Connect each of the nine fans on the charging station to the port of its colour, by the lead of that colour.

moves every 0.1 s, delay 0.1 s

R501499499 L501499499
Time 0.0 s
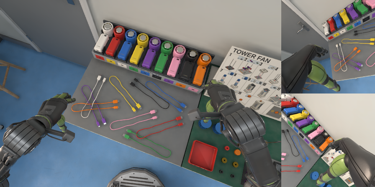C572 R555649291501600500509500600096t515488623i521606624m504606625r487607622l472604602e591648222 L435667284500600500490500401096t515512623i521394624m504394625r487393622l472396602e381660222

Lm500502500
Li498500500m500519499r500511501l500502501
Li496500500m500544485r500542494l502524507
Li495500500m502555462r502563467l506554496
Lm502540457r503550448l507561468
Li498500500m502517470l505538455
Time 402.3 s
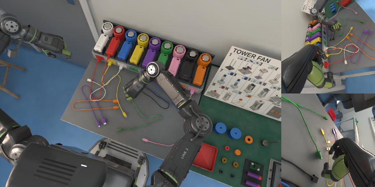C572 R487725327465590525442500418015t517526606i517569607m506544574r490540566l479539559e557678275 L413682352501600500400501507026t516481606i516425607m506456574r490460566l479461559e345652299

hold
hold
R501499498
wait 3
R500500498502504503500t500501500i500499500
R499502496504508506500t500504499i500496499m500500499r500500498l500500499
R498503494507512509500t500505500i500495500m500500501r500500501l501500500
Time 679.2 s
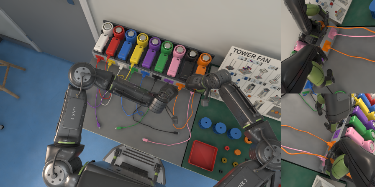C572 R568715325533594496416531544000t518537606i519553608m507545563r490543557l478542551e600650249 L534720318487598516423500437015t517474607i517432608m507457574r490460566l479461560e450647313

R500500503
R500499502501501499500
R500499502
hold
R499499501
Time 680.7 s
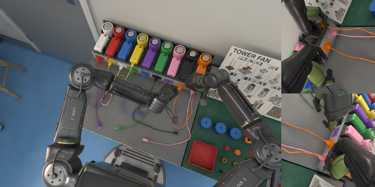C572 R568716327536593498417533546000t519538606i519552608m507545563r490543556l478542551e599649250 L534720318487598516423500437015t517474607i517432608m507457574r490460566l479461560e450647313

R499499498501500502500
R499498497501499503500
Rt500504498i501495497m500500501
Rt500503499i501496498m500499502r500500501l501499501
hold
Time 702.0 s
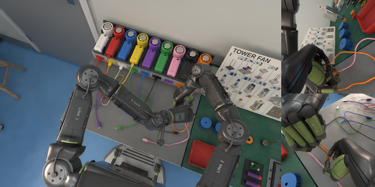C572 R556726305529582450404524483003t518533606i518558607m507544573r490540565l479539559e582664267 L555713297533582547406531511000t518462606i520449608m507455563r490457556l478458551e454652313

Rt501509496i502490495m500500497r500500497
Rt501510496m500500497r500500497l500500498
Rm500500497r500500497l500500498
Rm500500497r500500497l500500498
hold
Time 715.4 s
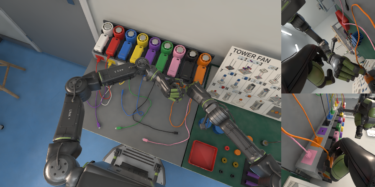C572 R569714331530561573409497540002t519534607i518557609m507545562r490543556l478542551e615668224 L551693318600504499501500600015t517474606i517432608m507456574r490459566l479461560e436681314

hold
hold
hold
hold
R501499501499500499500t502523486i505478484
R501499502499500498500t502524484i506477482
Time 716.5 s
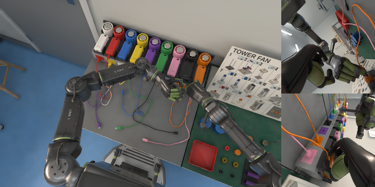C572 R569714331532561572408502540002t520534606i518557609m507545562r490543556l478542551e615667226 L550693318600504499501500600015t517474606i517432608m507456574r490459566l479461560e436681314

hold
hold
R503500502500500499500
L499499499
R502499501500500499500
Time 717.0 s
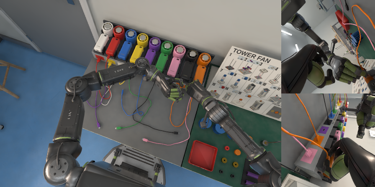C572 R570714332533561572408502540002t520534607i518557609m507545562r490543556l478542551e615667226 L551693318600504499501500600015t517474606i517432608m507456574r490459566l479461560e436681314

hold
hold
R500499500
R499499498
R498499496
R497499495
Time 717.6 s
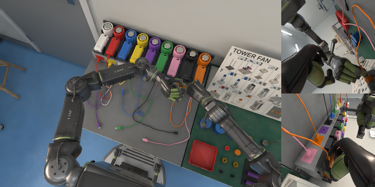C572 R569714332533561572408502540002t520534607i518557609m507545562r490543556l478542551e615667226 L551693318600504499501500600015t517474606i517432608m507456574r490459566l479461560e435681314

R497499496
R497499496
Rt500524484i506476481
hold
R498499497 L498499497501500501500t500499500i500501500
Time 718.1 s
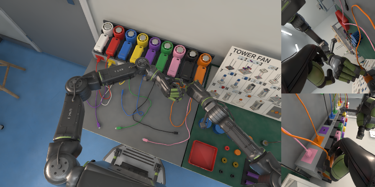C572 R569714331533561572408502540002t518534607i518557609m507545562r490543556l478542551e615667225 L551693318600504499501500600015t517474606i517432608m507456574r490459566l479461560e435681314

R499499500 L494502491501501507500t500497499i500503499m500500499l500500499
R501499503 L489506482501502514500t500498500i500503500m499500500l500499500
R501499504 L484509474501503521500t500498499i500502499
R501499502t501519488i505481486 L481513469501504526500t500498500i500502500l501500500
R500499500t500507497i502493496 L482517467501504528500t500499500
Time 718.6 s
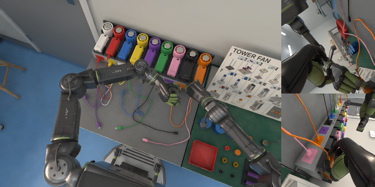C572 R569714332533561572408502540002t518534607i518557609m507545562r490543556l478542551e615667226 L545698309596528496505499600011t517471606i517434607m506457574r490459566l479460560e431669315

R499499498t500499500i500501500 L484520468502504529500t500499501i500502501
Rt500497500i500503500 L486524468502504529500t500499500i500502500e521462500
Rt500495500i499505500 L488528469503504529500t500501500i500501500
Rt499489500i498512499m500499505r500498504l500499504 L490532470504503529500t501497499i501504499m500500499
R498498498t499495500i499507499m500499506r500499503l500499503 L492535472504503528500t500500501i500501500m501500500
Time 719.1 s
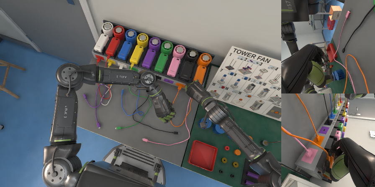C572 R569714332533561572408502540008t518530607i518562609m507545563r490543556l478542551e615667226 L536714292566574493512499599009t517470606i518436608m506457574r490459566l479461559e442650315

R495492492m500500506r500498506l501498506 L493536472503503528500m500500501
R493486485t500503499i500499499m499500506r500499504l500500503 L494534474503503526500t500501500
R492482479499501500500m499500505l500501503 L495528478503502521500i500499500e538507491
R490482477496501502500i500499499m500500504r500499504l501499503 L495520484503501515500e526513494
R490484479490503506500t500503499i501496499m500500501r500500503 L496510491501501508500e513510497
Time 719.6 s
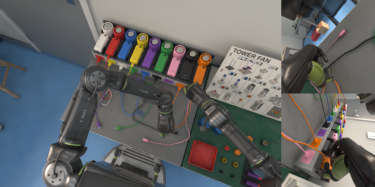C572 R567708324533562571409502541013t517527606i517567608m506544572r490541563l478541557e617665220 L532733279525597496518500598008t517470606i518437608m506457574r490459566l479461559e464649310

R490489481484506510500t500499500i500499500m500500501r500500503
R492493485481507512500t500503499i501496499m500499500r500501500 L499499500500500500500
R493496487480507513500t500499501i500501501m500500501r500500501
R494497488479507513500e498489507
R495498489480507512500e496491510
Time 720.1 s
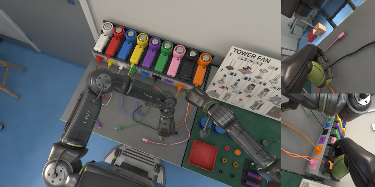C572 R563705314524587543414499551010t517529606i518565608m506543574r490540566l479539559e616658222 L531735278520598497518500598008t518470606i518436608m506457575r490459566l479461559e465650310

R496498492485506510500e497494507
R496499494489504507500e499499504
R497498496494502503500
hold
hold
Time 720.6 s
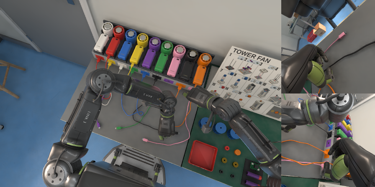C572 R561705310515597521418500558012t517528607i518566608m506544574r490540566l479539559e615656225 L531735278521598497518500598008t518470606i518436608m506457575r490459566l479461559e465650310

hold
L499504500
L498510500t500497499i500503499m500500499e499512502
L498511500t500500501i500501500m501500500e497516503
L499509500t500497499i500503499m500500499e499515502
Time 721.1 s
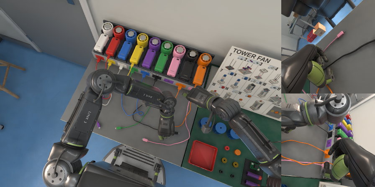C572 R561706310515597521418500558012t517528607i518566608m506544574r490540566l479539559e615656225 L531738278521598496518500598006t518468606i518438607m506457574r490459566l479461559e464654311

L499505500t500500501i500500501m500499500
hold
Lt500497501i500503502m500500501
Lt500496500
Li500504501
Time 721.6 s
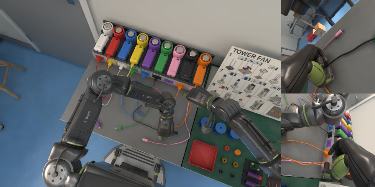C572 R561705310515597521418500558012t517528607i518566608m506544574r490540566l479539559e615657225 L531739278520598496518500598003t517466606i518439607m506457574r490459566l479461559e464656311

R499499500 Li500504501
Lt500498500i500504501
Lt500503500i500504501
Li501504501
Li500504501
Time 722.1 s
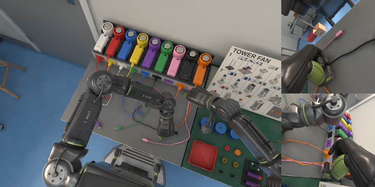C572 R561705310515597521418500558012t517528607i518566608m506544574r490540566l479539559e615657225 L531739277520598496518500598000t518465606i519443607m506457574r490459566l479461559e464656311

Li500504501
Lt500498500i500501500m500500499
Lt501494498i501504498m500500497r500500498l500500498
Lt501491496i501506496m500500497r500500497l500500497
Lt501492496i501506497m500500497
Lt500495498i501504499m500500497r500500497l501500497
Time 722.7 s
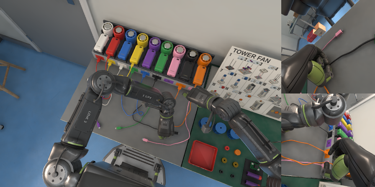C572 R561706310515597521418500558012t517528607i518566608m506544574r490540566l479539559e615657225 L531739278520598496518500598000t518461604i519447605m506457571r490459563l479461557e464656311

Lm500500497r500500497
Lt500495498i501505499m500500497l501499498
L498499500t500494497m500500497r500499497l500500498
L498495501i500506498m500500497l500500498
L500488501t500493497m500500497r500499497l500500498
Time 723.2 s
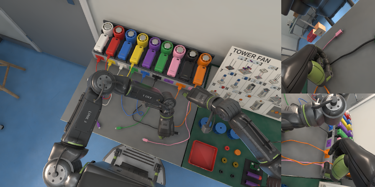C572 R561705310515597521418500558012t517528607i518566608m506544574r490540566l479539559e615657225 L531739278520598496518500598000t519461605i520448606m506457567r490459559l479460554e464655311

L502482500t500494497i501505498m500500497l500499498
L503481500t500496498i501503499m500499498r500499498
L503481501t500497499i500502500l500499499
L502485501m500499500l500499500
Li500503499r500499500
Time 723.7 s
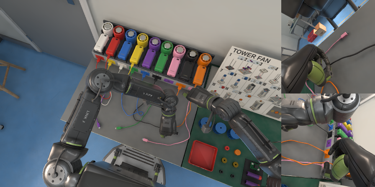C572 R561705310515597521418500558012t517528607i518566608m506544574r490540566l479539559e615656225 L532731279521598497518500598000t518461606i520448607m506456563r490458557l478459551e464651311

Lt500496498m500500501
hold
hold
hold
L498490503500496497500
L497481507499491493500
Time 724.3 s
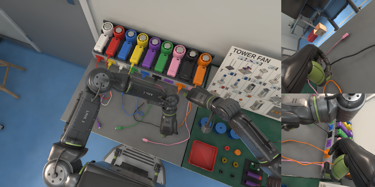C572 R561706310515597521418500558012t517528607i518566608m506544574r490540566l479539559e615656225 L533728279522597497516499599000t518461607i519448607m506456564r490457557l478459552e462649311

L495476510499488490500
L494477513500485490500
L494483516501481490500
L493490518502478489500
L493495518503476490500
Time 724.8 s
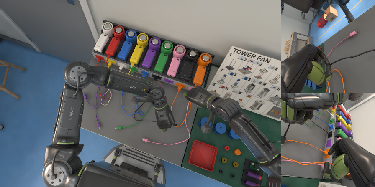C572 R561705310515597521418500558012t517528607i518566608m506544574r490540566l479539559e615657224 L531718288540591508483498599000t518461607i519448607m506456564r490457557l478459552e442643314

L493497519504475490500
L493499519504476490500i501504498
L494499518504476490500i501503499
L495500517504477491500t500495497i501504498
L495502514504480491500t500494497i501505498m500499499
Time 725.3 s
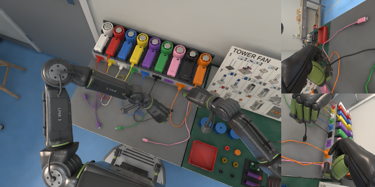C572 R561705310515597521418500558012t517528607i518566608m506544574r490540566l479539559e615657224 L528718299545582535441498580000t518461607i520449607m506456564r490457557l478459552e433632310

L495506509504486492500t500493496i501506497
L495510503504493494500t500492495i501507496r499500499
L495513500504497496500t500492496l500499499
L496512498503499497500t499495497i498503498
L498507498
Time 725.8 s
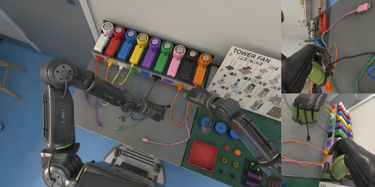C572 R561705310515597521418500558012t517528607i518566608m506544574r490540566l479539559e615657224 L526723302547575547430501571000t520461607i523449608m506455563r490457556l478458551e438630309

Lr500500501l501501501
L499499499501500500500m500501501
hold
hold
hold
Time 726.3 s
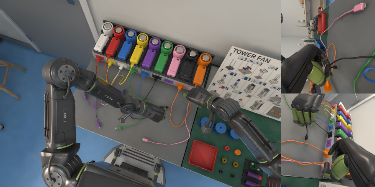C572 R561705310515597521418500558012t517528607i518566608m506544574r490540566l479539559e615657224 L526724302548574547430500571000t517461607i519449608m507456564r490457557l478459552e438630309

hold
R490505500497504502500 L499500499504502496500e492511505
R479512501493507503500 L499501499508503492500
R470517502490509504500 L497502500508503490500e485523508
R467520502489512505500 L497502500508503491500e483525508
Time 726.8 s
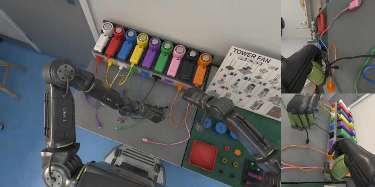C572 R554711310512599510424503565012t517528607i518566608m506544574r490540566l479539559e613657231 L526724302556565551432500574000t517461607i519449608m507456564r490457557l478459552e434636311

R467521502489512505500 L498500500505502495500
R469521501490510504500
R475521499493508503500 L500499498
R480520497495505502500
R485520496497503502500e493507511
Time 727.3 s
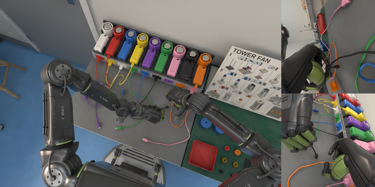C572 R539722310507600493435509576012t517528607i518566608m506544574r490540566l479539559e607659242 L526724302560560553434500575000t517461607i519449608m507456564r490457557l478459552e432640313

R489518497
R491517497
R493515496
R495508497
hold
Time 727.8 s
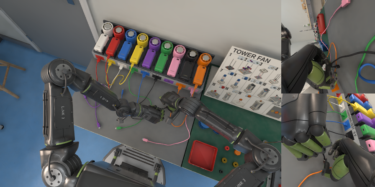C572 R534731308505599491436510577012t517528607i518566608m506544574r490540566l479539559e604664246 L526724302560560553434500575000t517461607i519449608m507456564r490457557l478459552e432640313

hold
hold
hold
hold
R501499499 L500499500
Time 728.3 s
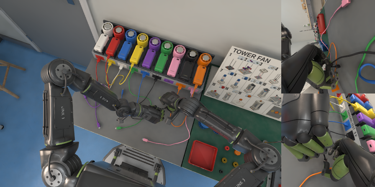C572 R534731308505599491436510577012t517528607i518566608m506544574r490540566l479539559e604664246 L526724302560560553434500575000t517461607i519449608m507456564r490457557l478459552e432639313

L501500500
hold
hold
hold
R500503499t500501500 L499499499
R501507498i500499499
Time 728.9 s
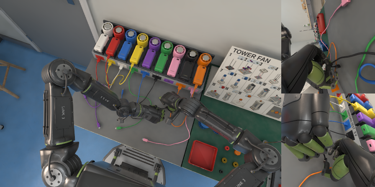C572 R534732308505600491436510577012t517528607i518566608m506544574r490540566l479539559e604664246 L526724302560560553434500575000t517461607i519449608m507456564r490457557l478459552e432640313

R502509497
R502508498i500499500
R501505498
hold
hold
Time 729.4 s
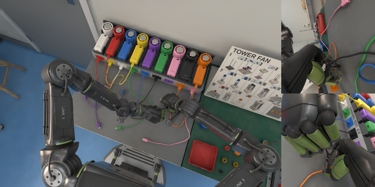C572 R535736308505599491436510577010t518529607i518565608m506544574r490540566l479539559e605666245 L526724302560560553434500575000t517461607i519449608m507456564r490457557l478459552e432640313

Rt500505500i500495500
hold
Ri501495500
Ri501495500
Rt500501500i501495500
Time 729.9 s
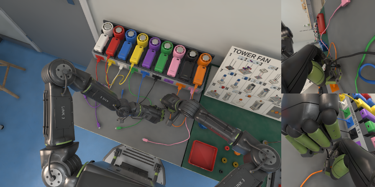C572 R535736308505599491436510577003t517533607i518560608m506544574r490540566l479539559e605666245 L526724302560560553434500575000t517461607i519449608m507456564r490457557l478459552e432640313

Rt500499499i500498499
Rt501504497i501495496m500500498r500500498l500501498
Rt501509495i501491494m500500497r500500497
Rt501510495m500500497r500500497l501500497
Rt501512495i502489495m500500497r500500497l501500498
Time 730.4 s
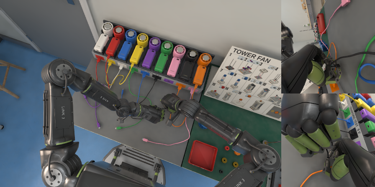C572 R535736308505599491436510577002t518534606i518558608m506544571r490540563l479540557e605666245 L526724302560560553434500575000t517461607i519449608m507456564r490457557l478459552e432640313

Ri502489494m500500497r500500497l501500498
Ri502488494m500500497r500500497l500500498
Rm500500497r500500497l500500498
hold
Rt501512494m500500497r500501497l500501498 Lt500499498i500499499m500500502r500500502l500500501
